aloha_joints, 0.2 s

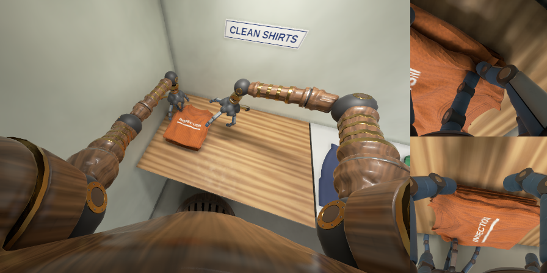R joints 37 77 -106 96 79 -62 -70, 689 -62 988, 5 25 -97, -67 72 15, 174, tips 0 -55 177, 60 0 179, 0 139 161, -137 0 162. L joints 28 52 -61 56 44 -88 -100, 820 274 891, -1 -2 -100, 47 88 -2, 0, tips 0 9 181, 116 0 177, 0 -11 183, -116 0 177. Torso joints 507. Base. Head 5 60. Camera 106 6 1734, 49 4 -87, 9 -100 0
[0.491, 0.900, -1.061, 0.973, 0.774, -1.537, -1.745, 0.00, 0.000, 0.009, 0.181, 0.116, 0.000, 0.177, 0.000, -0.011, 0.183, -0.116, 0.000, 0.177, 0.643, 1.350, -1.850, 1.683, 1.381, -1.073, -1.227, 0.89, 0.000, -0.055, 0.177, 0.060, 0.000, 0.179, 0.000, 0.139, 0.161, -0.137, 0.000, 0.162, 0.507, 0.000, 0.000, 0.000, 0.086, 1.047]

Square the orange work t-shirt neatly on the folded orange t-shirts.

[0.495, 0.905, -1.073, 0.977, 0.783, -1.535, -1.739, 0.00, 0.000, -0.020, 0.161, 0.116, 0.000, 0.177, 0.000, 0.032, 0.151, -0.117, 0.000, 0.176, 0.643, 1.350, -1.850, 1.683, 1.381, -1.073, -1.227, 0.89, 0.000, -0.056, 0.177, 0.060, 0.001, 0.179, 0.000, 0.139, 0.161, -0.139, 0.000, 0.161, 0.507, 0.000, 0.000, 0.000, 0.085, 1.047]
